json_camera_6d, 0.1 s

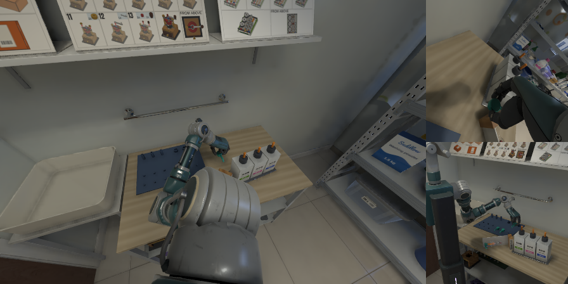R 35 58 776, 0 71 70, 96 -19 20, 24, tips 15 26 124, 24 64 125, 6 65 125, -10 42 56, -22 42 51. Base. Head -84 45. Camera 775, 0 -70 -71
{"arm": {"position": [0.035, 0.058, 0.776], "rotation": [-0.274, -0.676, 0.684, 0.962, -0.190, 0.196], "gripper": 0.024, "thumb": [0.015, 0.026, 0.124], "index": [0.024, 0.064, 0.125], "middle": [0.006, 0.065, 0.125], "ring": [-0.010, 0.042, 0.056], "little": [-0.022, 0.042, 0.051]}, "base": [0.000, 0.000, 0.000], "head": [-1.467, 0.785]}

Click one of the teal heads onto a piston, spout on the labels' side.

{"arm": {"position": [0.076, 0.040, 0.742], "rotation": [-0.283, -0.670, 0.687, 0.959, -0.197, 0.204], "gripper": 0.009, "thumb": [0.017, 0.047, 0.117], "index": [0.022, 0.053, 0.122], "middle": [0.006, 0.055, 0.121], "ring": [-0.010, 0.043, 0.056], "little": [-0.021, 0.041, 0.052]}, "base": [0.000, 0.000, 0.001], "head": [-1.467, 0.785]}
